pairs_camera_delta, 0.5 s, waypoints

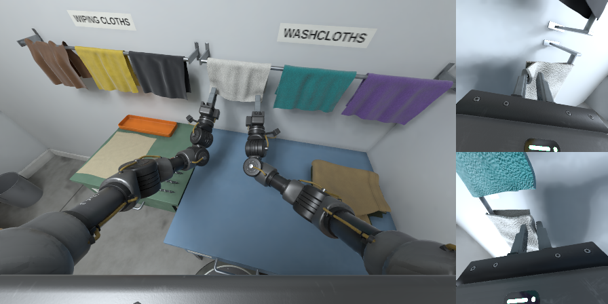R 124 -218 690, 5 -99 15, 9 15 98, 19. L -59 -258 711, 24 -96 13, -10 -16 -98, 19. Base. Head 0 50. Camera 1486, 0 -64 -77

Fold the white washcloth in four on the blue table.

R: position x=+0 y=+0 z=+4 rotation rx=+0.2 ry=-0.1 rz=+0.0 grip=-15 | L: position x=+0 y=+0 z=+3 grip=-15 | base forward=+0 left=+0 turn_left=+0.0
